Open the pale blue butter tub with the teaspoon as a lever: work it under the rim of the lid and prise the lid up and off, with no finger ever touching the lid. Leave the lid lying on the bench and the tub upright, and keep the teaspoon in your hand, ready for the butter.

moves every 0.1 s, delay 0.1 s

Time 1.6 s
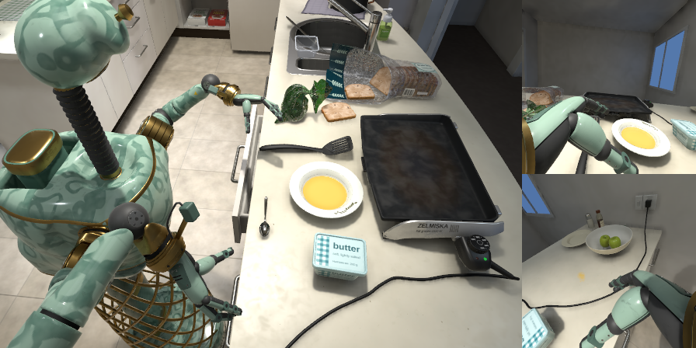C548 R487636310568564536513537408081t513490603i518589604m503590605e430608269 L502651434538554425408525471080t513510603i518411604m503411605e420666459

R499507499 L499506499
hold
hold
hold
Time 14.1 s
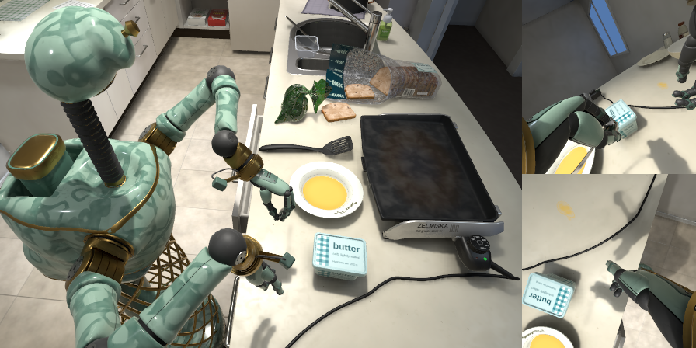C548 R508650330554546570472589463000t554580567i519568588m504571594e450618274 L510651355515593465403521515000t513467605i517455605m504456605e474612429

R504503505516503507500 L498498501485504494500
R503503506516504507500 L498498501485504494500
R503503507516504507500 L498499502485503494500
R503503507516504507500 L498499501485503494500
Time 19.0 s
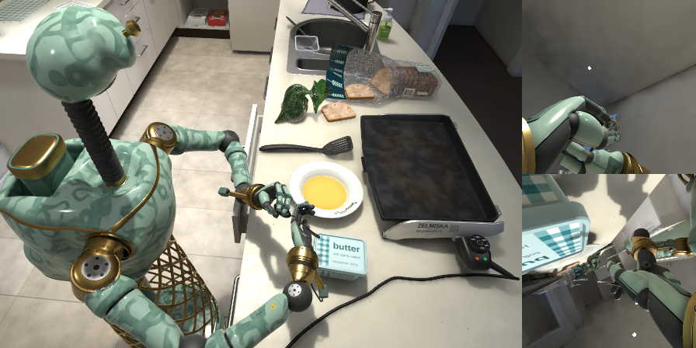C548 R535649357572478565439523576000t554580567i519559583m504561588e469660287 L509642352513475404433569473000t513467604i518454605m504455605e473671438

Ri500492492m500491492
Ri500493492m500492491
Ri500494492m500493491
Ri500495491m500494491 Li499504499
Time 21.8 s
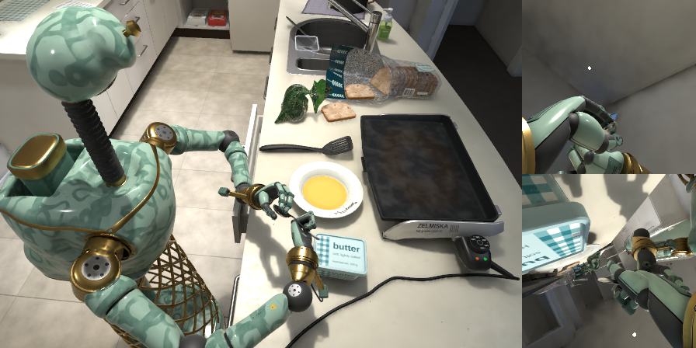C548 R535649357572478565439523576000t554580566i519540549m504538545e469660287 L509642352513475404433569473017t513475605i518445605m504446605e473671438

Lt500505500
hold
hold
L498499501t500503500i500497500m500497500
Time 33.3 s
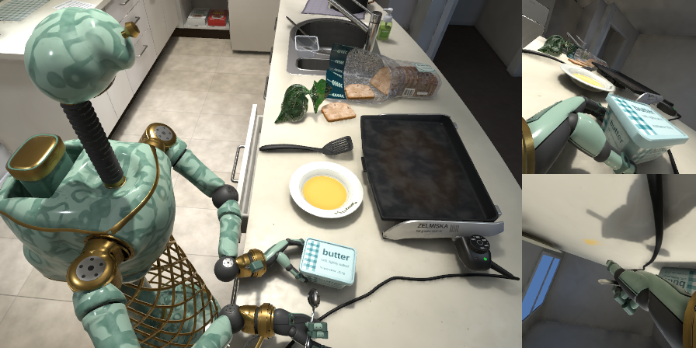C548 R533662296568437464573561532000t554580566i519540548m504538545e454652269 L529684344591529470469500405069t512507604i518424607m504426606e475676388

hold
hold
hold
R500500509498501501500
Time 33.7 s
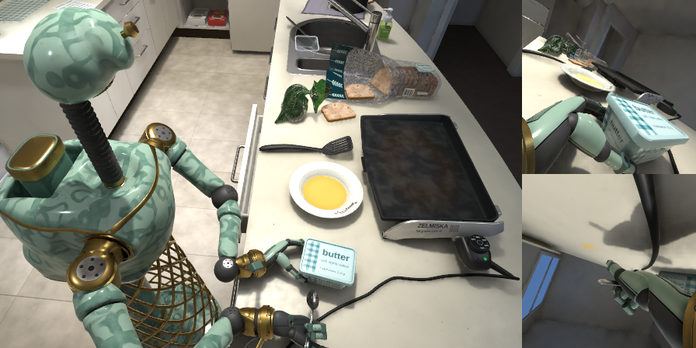C548 R533665296568436464573560533000t554580566i519540548m504538545e454654270 L529684344591529470469500405069t512507604i518424607m504426606e475676388

R502501516497501501500
R502501518 L500501502501500500500
R502501515499500500500 L499501502502500501500
R502501513500500500500 L499501502502501501500
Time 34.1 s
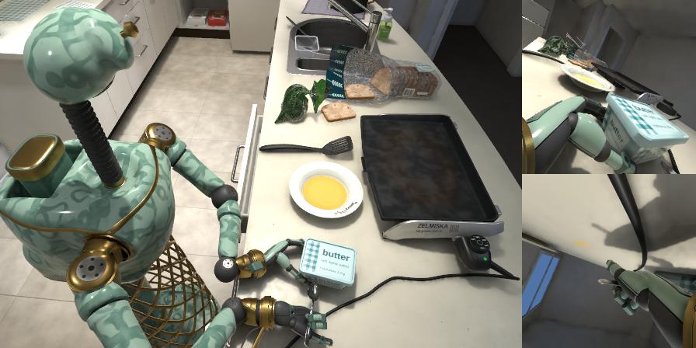C548 R534665302569436466573562530000t554580566i519540548m504538545e458655273 L529684344591529470468501405069t513507604i518424607m504427606e475676388

R502500510502500500500 L500501501502501501500
R500497507505500499500 L499501502502500501500
R499494503509500498500 L499502501503500501500
R499493502511500498500 L499502501503501502500
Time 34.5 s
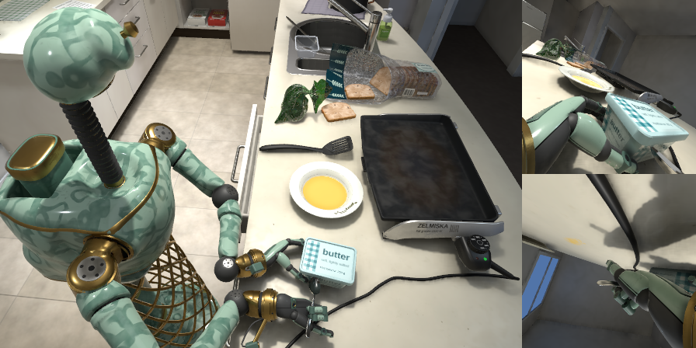C548 R535665305568437462573559533000t554580566i519540548m504538545e461655275 L529684344590532471468504405069t515507604i518424607m504427606e475675388

R499493502510500498500 L499501501503501502500t497470502i499517500
R499495503506500499500
R499497502 L498500500t495471502m500518497
hold
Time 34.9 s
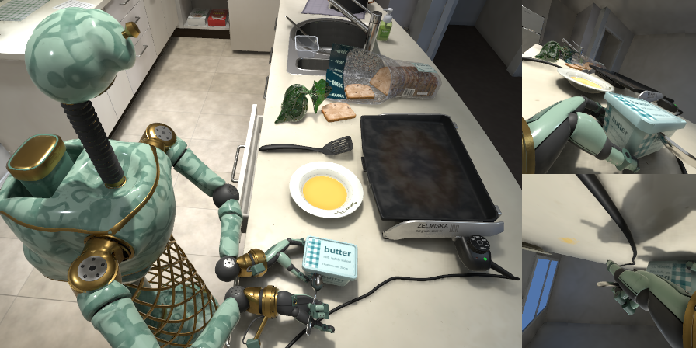C548 R535663305567440457574555538000t554580567i519540548m504538545e461655275 L529685344589534471467506406067t517506605i516423606m503428606e475675388

Lt492471501i501517500m501517497
hold
R499501503499500500500 L499499501499500499500t491471501
R500503503495499501500 L499498500497500498500
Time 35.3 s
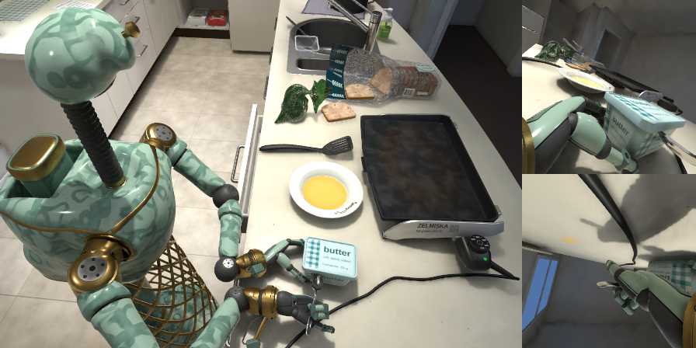C548 R535663305567439457574555538000t554580567i519540548m504538545e461655275 L529685344589534471467505406067t515506605i517424606m504428606e475675388

R500504502493499502500 L498497499496500497500
R499505500493500502500 L498496499496500497500t496479502i501512501m500513498
R498503496494500501500 L498497500497500498500t502493502i500504501m500505500
R497500493 Lt505501500i499499500m500499500
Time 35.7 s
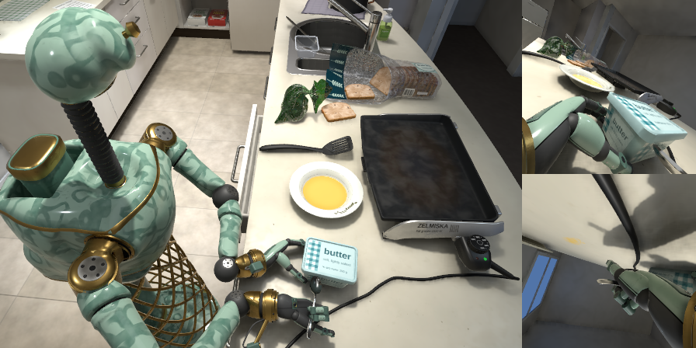C548 R535665305569437464573560533000t554580566i519540548m504538545e460655275 L529684344591529470468501405068t508506604i518424607m504427606e475675388

R497499494498500500500 Lt505501500i499497500m500498500
R498499499499500500500 Lt503501500i499496500m500497500
Lt502502500i500496500m500496500
Lt502510494i500487495m500480497
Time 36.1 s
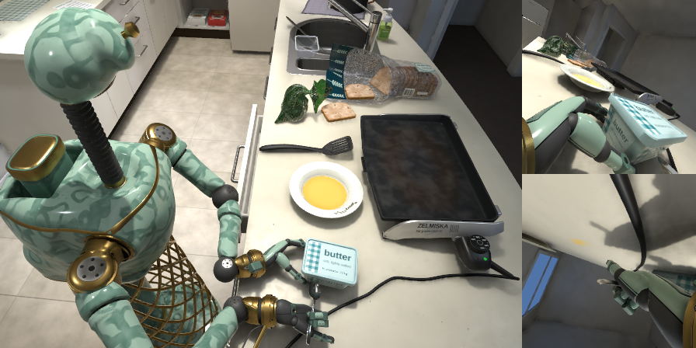C548 R535665302569436466572561531000t554580566i519540548m504538545e459654273 L529684343591529470468500405075t512510603i517419607m504424606e475675388

Lt499513492i501484492m500480495
Lt500509494i501488494m500486496
Lt501501500i501495497
Lt499496503
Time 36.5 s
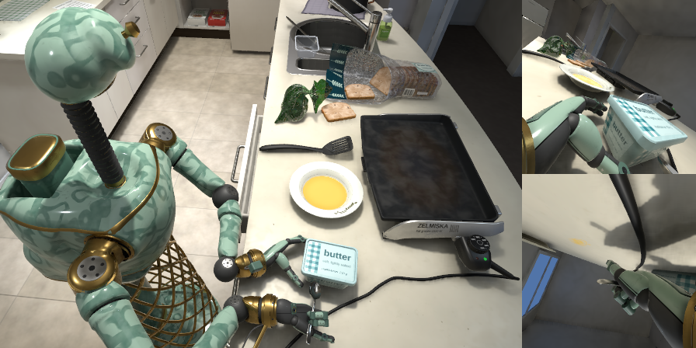C548 R535665302569436466572561531000t554580566i519540548m504538545e459654273 L529684344591529470468500405080t512521597i517405601m503405602e475675388

L499500501t499496503
Lt501498501
L499500501t501499500
hold
hold
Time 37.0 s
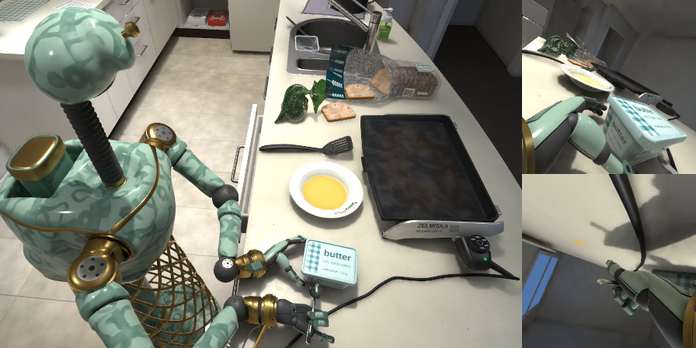C548 R535665302569436466572561531000t554580566i519540548m504538545e459654273 L529684343591529470468500405080t513516600i518405601m503405602e475675388

hold
Rm500504498
Ri500503497 Le504493499
R498500501 Le506489499
R496500497502499500500m500503499e495503497 L501499500500497500500
R493500493505498499500i501502498 L503499499500493500500
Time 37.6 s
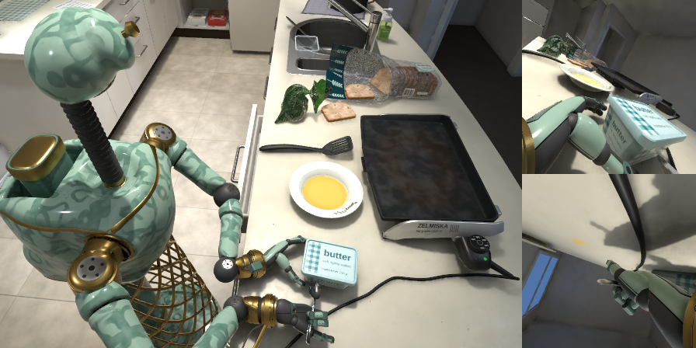C548 R535665302569436466572561531000t554580566i519540548m504538545e459654273 L529684343591529469468500405080t513516600i518405601m503405602e476673388

R491501490507497498500 L503498498500492500500
R491501491506497498500 L503498498500491500500
R494500495504498499500m500503498 L501499500500494500500
R497500499
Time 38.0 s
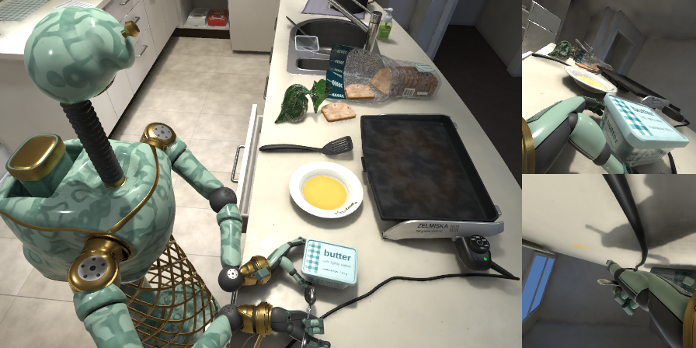C548 R532665298569438463572557539000t554580566i519540548m504538545e454655270 L531683342594529481480501402080t513516600i518405601m503405602e474670380

hold
Lt500499501i500501501m500501501
Lt500496503i500504503m500505503
Lt500495503i500505503
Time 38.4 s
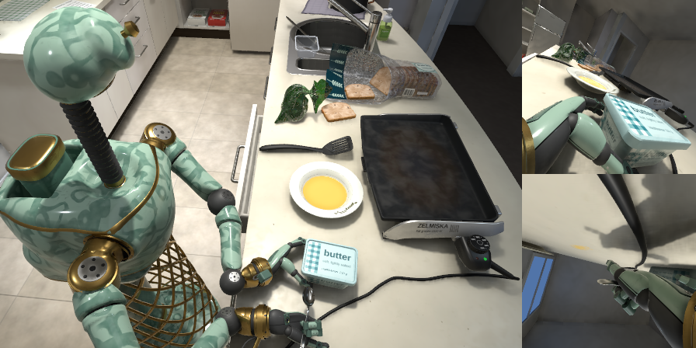C548 R531666298569438462572556541000t554580566i519540548m504538545e453655269 L531683342594529482481501402080t513516600i518405601m503405602e473670380

Lt500495502i500507503m500506502
Lt500499500i500507502m500506501
Li500501500
Li500498499m500505500
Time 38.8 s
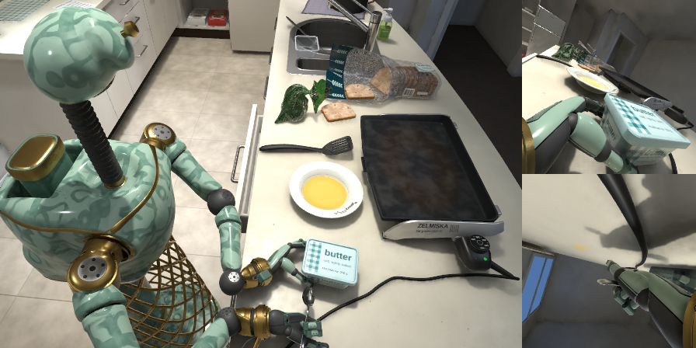C548 R531666298569438462572556541000t554580566i519540548m504538545e453655269 L531683342594529482481501402080t513512603i518412604m504412605e473670379

L499499501m500505500
Li500497499m500505500
Lm500505500
Lm500505500
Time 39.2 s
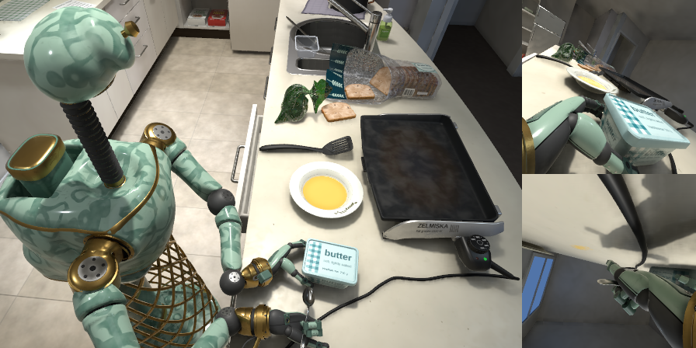C548 R531666298569438462572556541000t554580566i519540548m504538545e453655269 L531683342594529482481501402080t513513602i518410603m504418605e473670379

Lm500505500
Lm500505500
Lt500491503i500506502m500502500
Lt500478504i500514504m500506500
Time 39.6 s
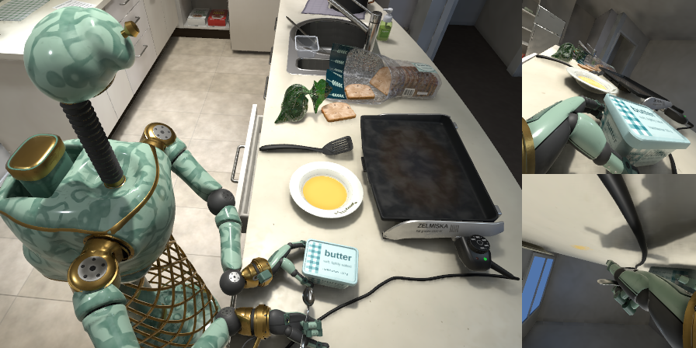C548 R531666298569438462572556541000t554580566i519540548m504538545e453655269 L531683342594529482481501402080t513513602i518409603m504423605e473670379

Lt501465503i499522504m500510499
Lt501469501i499519502m500514498
R499499502 Lt502466501i499525502m500522496
Li500523502
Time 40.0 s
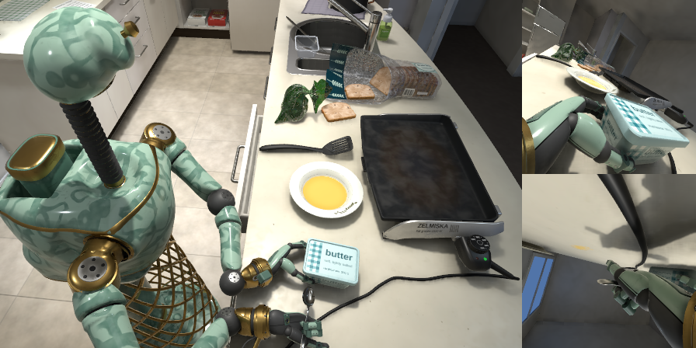C548 R531666298569438462572556541000t554580566i519540548m504538545e453655269 L531683342594529482481501402070t512503604i517418605m504422606e473670379

hold
Li500520502
hold
L498500503499501501500
L497501505499504501500
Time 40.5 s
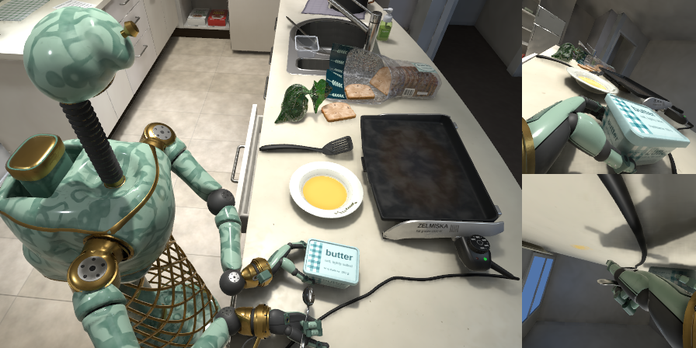C548 R531665298569438462572556541000t554580566i519540548m504538545e453655269 L531683342594529482481501402071t513505605i517419606m503424606e473670379

L496501506499506501500
L496502507499506501500
L497502506t500465500
L498503504500501500500
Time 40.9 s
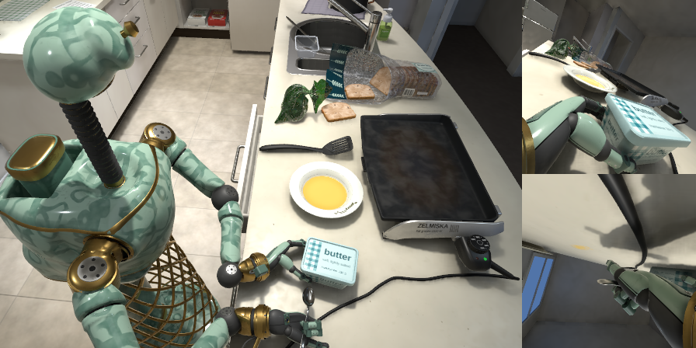C548 R531665298569438462572556541000t554580566i519540548m504538545e453655269 L530683343592529475474499403071t513505605i518419606m504424606e476672385

hold
L499502502
hold
hold
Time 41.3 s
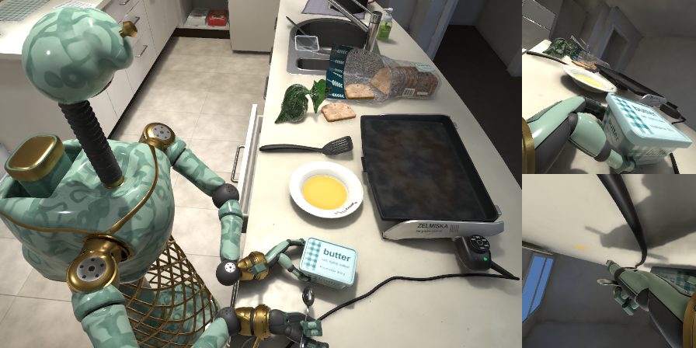C548 R531665298569438462572556541000t554580566i519540548m504538545e453655269 L530684344592529474473500404070t513504605i518419606m504424606e476672386

R502499505498499498500
R505498510497498497500
R507498512497498496500i500503498
R506498511497498496500m500504499
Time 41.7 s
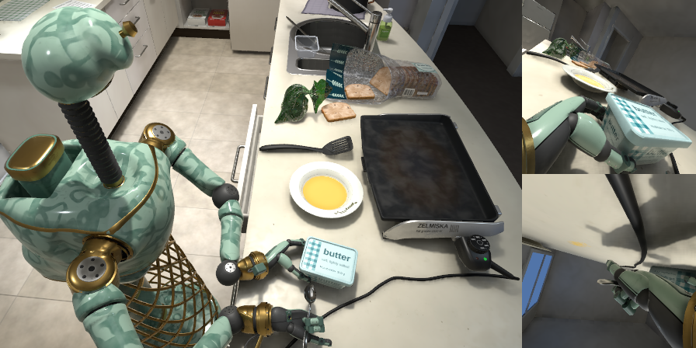C548 R533665300568435465573555541000t554580566i519540548m504538545e455656271 L530684344592529474473500404070t513504605i518419606m504424606e476672386

R503499507498498498500i500504498m500505499
hold
Rm500505498
hold
R499500501500500501500 Lt499467501
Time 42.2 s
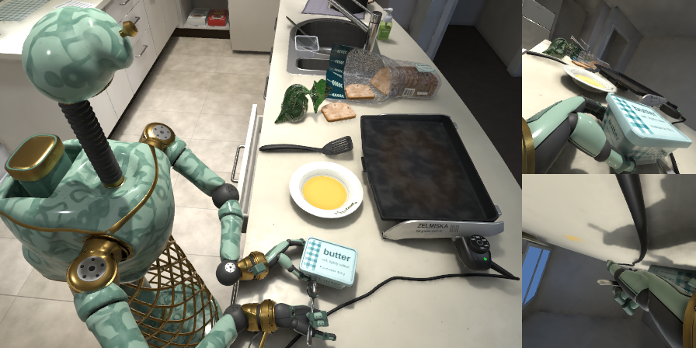C548 R534665302567433468574554541000t554580566i519540548m504538545e457656272 L530684344592529474473500404070t513504605i518419606m504424606e476672386

R500500502501501504500
R501501503502502507500
R501501504502502506500 L499502502500500501500
R501501506501501504500 L499502502502500502500
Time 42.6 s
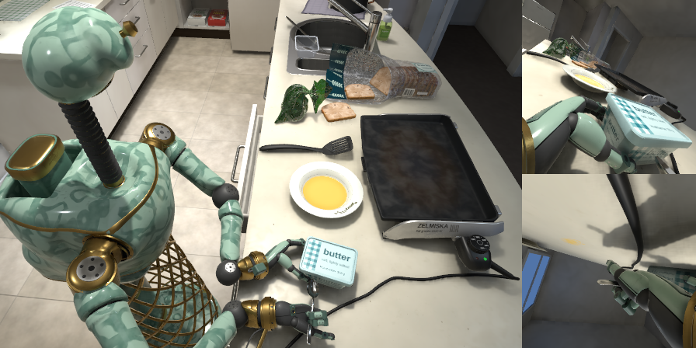C548 R535665303571438466571558541000t554580566i519540548m504538545e457655272 L530684344592529474473500404071t513505604i518419606m504424606e476672386

R502501508501500502500 L499503502502501502500
R502500508503500500500 L499503502502501501500
R501497505506500499500 L499503502502500501500
R500494503509500499500 L499503502503500502500
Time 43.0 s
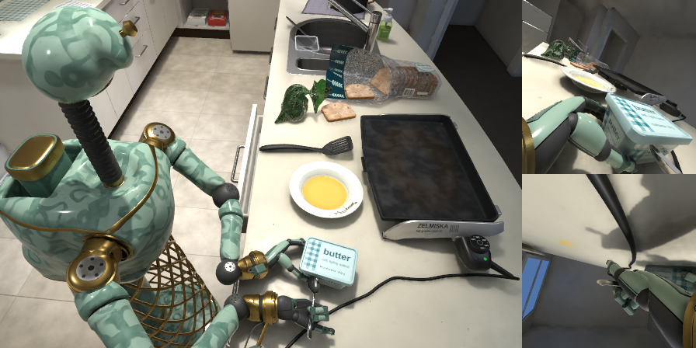C548 R536666305572441463570558542000t554580566i519540548m504538545e459655274 L530684344591532474472503404069t513504605i518420606m504425606e476672386

R499492502510500499500 L499502501503501502500
R499492502510500498500 L498502501502501501500
Lt495467500i501519501m499518497
R499495501 L498502500501500501500t492467500m500517497
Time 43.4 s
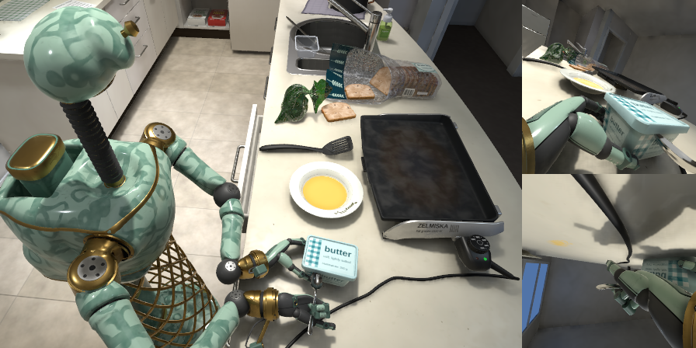C548 R536664305571444457571552548000t554580567i519540548m504538545e459655274 L530684344591534475471505404068t518504605i516420606m504427606e476672386

R499496501503500500500
R499497501 Lt490467500
hold
R499497502504500500500 L499502502503501500500t488467500
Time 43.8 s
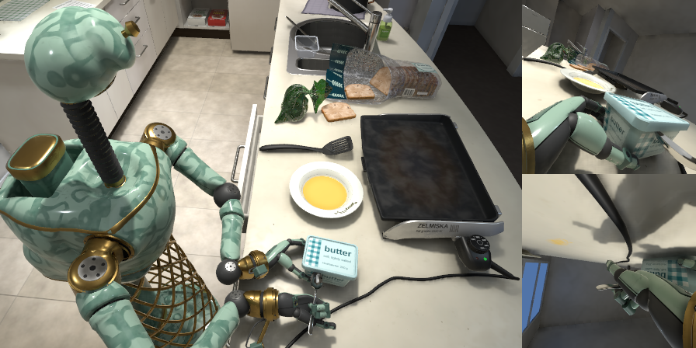C548 R536664305571444457571552549000t554580567i519540548m504538545e459655274 L529684344590534475472505404068t518504605i517421606m504427606e476671386

R499496502505500500500 L499503502
R499496502505501500500 L498502501503500501500
Lt498467500i501516501
hold
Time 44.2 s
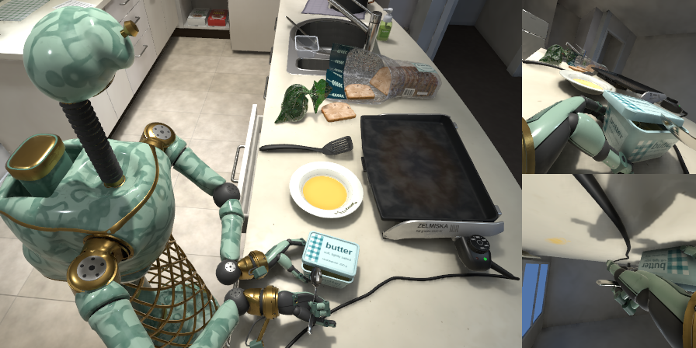C548 R536662305570445454571549550000t554580566i519540548m504538545e459655274 L529685344590536476471507405068t509505604i518422606m504426606e476671386

hold
Lt500467500i500516501
hold
R501498502497498500500 L499501501499500499500t499484502i500508501m500509499
R505494503491496500500 L499499501497500498500t499500500i500501500m500501500
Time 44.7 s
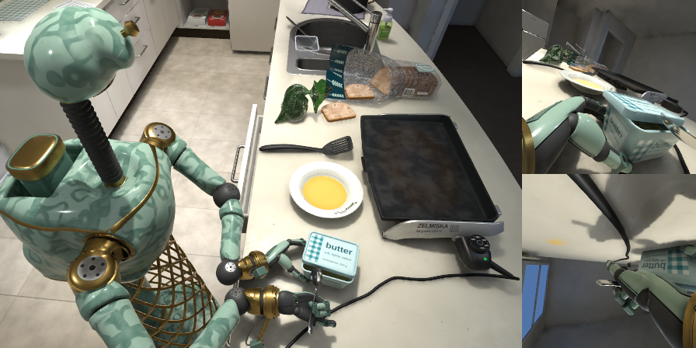C548 R536663305570446454571549551000t554580566i519540548m504538545e459655274 L529685344590536476471507404067t510504605i519422606m504426606e476671386

R508491503487495501500 L499498500495500497500t499501500i500499500m500499500
R509490503486494501500 L500498500494500496500t500502500i500497500m500497500
R508490503487494501500 L499498501496499497500t501501500i500496500m500496500
R507490504486494501500 Lt502504498i500492498m500488500
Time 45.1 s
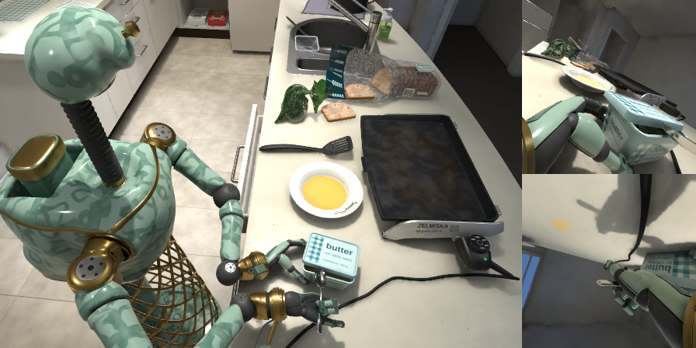C548 R540659306574439471566559546000t554580566i519540548m504538545e459652273 L530684344592530474472501404075t508509603i519418606m504423606e476672386

R508489505485495501500 L493497503t504510495i499488495m499483498
R508488505483498501500 L482495504499501500500t504509495i498489494m499487497e492515504
R507490506484500500500 L474494509t502503499i499494497e480531505
R506492507487500500500 L470493513t501498501i500498498e471536504
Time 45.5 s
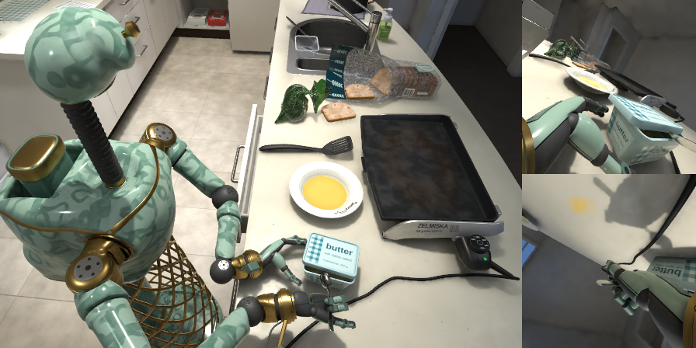C548 R544654309576436490563569534000t554580566i519540548m504538545e459647272 L525683344592529473471500404080t512517599i518408603m504407604e475675387

R504494507491500500500 L477490516500501499500t500498501i500503501m500503501e475528506
R502497506495500500500 L491487518500504499500t500498502m500504502e488517513
R502499508497500500500 L500489516501505500500t500498502e497508513
R503499512498500500500 Lt500496502
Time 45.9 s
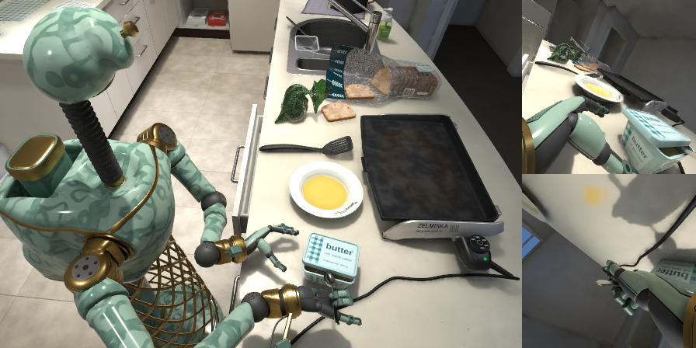C548 R546652311576435497563573526000t554580566i519540548m504538545e461645274 L518678351590529469467500405080t512515601i518414605m504409605e466687391

R504498516497500500500 L500499503500500499500
R504497520496500500500
R504496523496500500500
R504496524496500500500
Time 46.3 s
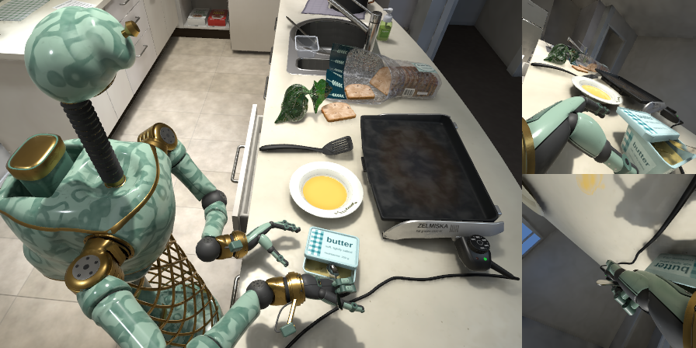C548 R549652319576435501563574522000t554580566i519540548m504538545e465644278 L518677352590529468466501406080t512511603i518414605m504410605e465688393

R504496524495500500500
R504497523496500500500
R504497520497500500500
R503497517497500500500
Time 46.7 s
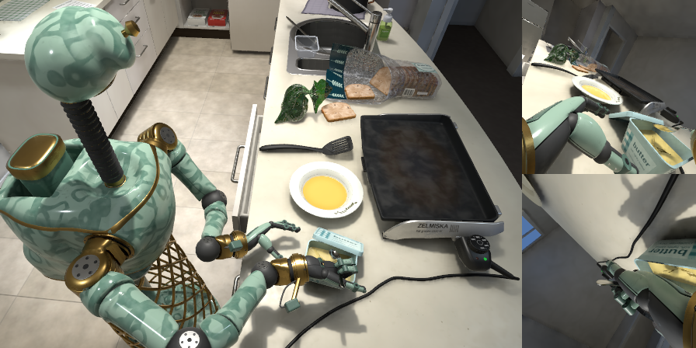C548 R551650329576435504563575518000t554580566i519540548m504538545e470643285 L518677352590529468467501406080t512511603i518414605m504410605e465688393

R503498516497500500500
R503498515
R501498512499499500500
hold
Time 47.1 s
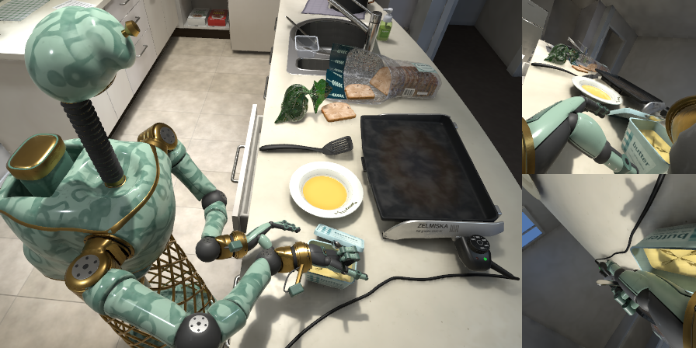C548 R553649335576435506563576515000t554580566i519540548m504538545e473642290 L518677352590529468467501406080t512511603i518414605m504410605e465687393

hold
hold
hold
hold
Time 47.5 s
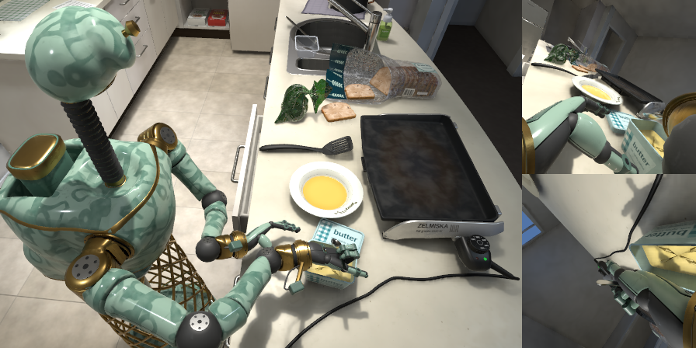C548 R553649335576435507563576515000t554580566i519540548m504538545e474642291 L518677352590529468467501406080t512511603i518414605m504410605e465687393

hold
hold
hold
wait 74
R495496488503501499500 L497496502500501500500
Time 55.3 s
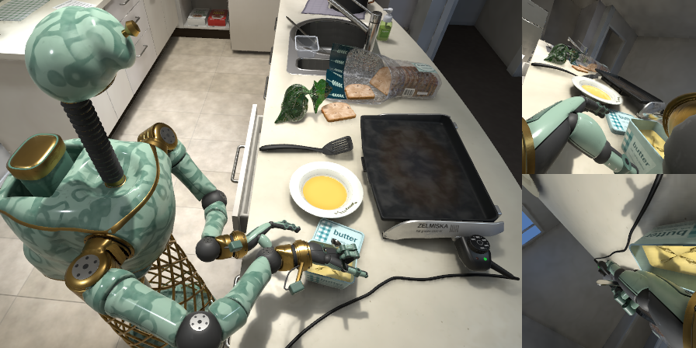C548 R553649335576435507563576515000t554580566i519540548m504538545e474642291 L518677352590529468467501406080t512511603i518413605m504410605e465687393

R490493474507501498500 L496492504500502500500e499502502
R486492464510501497500 L495490506500503500500e497504503
R482494459512502496500 L495488507500503500500e498503504
R478502460515502496500 L495488507500503500500e499502503
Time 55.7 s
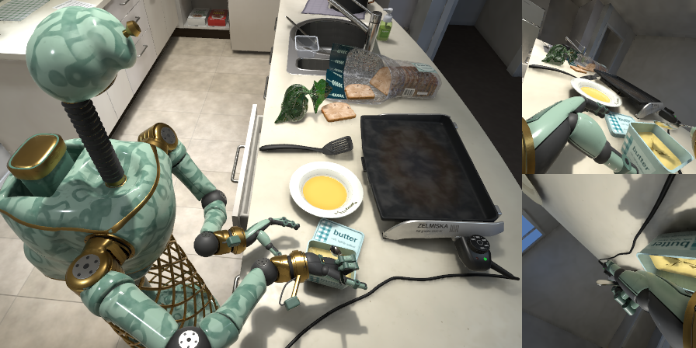C548 R550647325575433500565573521000t554580566i519540548m504538545e469642283 L517675353589529466464501407080t512511603i518413605m504410605e465688394

R476510463517502495500 L495488507500503500500e499502503
R475515465517502495500 L496488507500503499500e499502502
R476516466517502495500 L496488508500503499500e498501501
R479514473514502496500 L496491506500502500500e498501500
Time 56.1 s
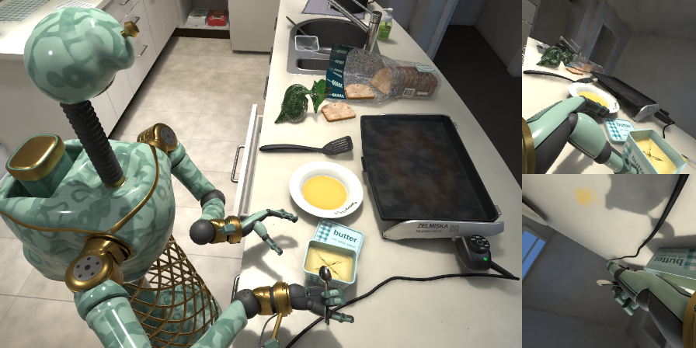C548 R540651307570431482570562536000t554580566i519540548m504538545e458648272 L515669355587529461459501409080t512511603i518413605m504410605e464689395

R484510481510502497500 L497493505500501500500e498501499
R492505490 Le498501499
R497501498
R499500502500500500500
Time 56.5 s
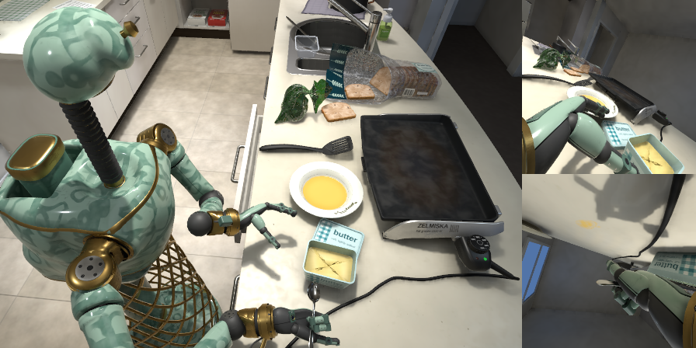C548 R533655297566432469574552543000t554580566i519540548m504538545e451651267 L514666357586529459457501410080t512511603i518413605m504410605e463690395

hold
hold
hold
hold
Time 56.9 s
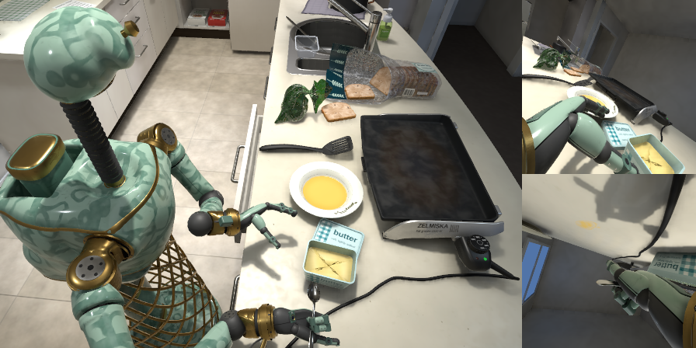C548 R533655298566432469574552543000t554580566i519540548m504538545e451651267 L515666357586529459457501410080t512511603i518413605m504410605e463690395

hold
hold
hold
hold
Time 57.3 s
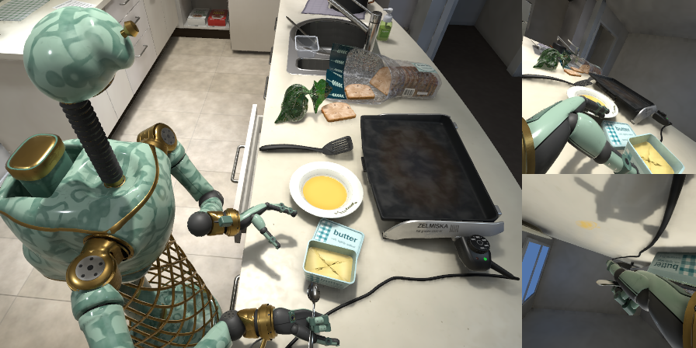C548 R533655297566432469574552543000t554580566i519540548m504538545e451651267 L515666357586529459457501410080t512511603i518413605m504410605e463690395

hold
hold
hold
hold
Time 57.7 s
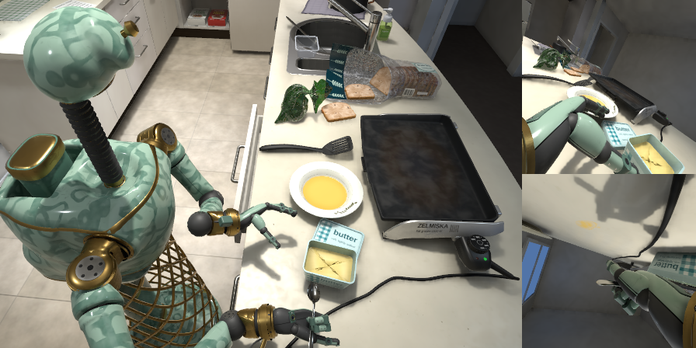C548 R533655297566432469574552543000t554580566i519540548m504538545e451651267 L515666357586529459457501410080t512511603i518413605m504410605e463690395

done
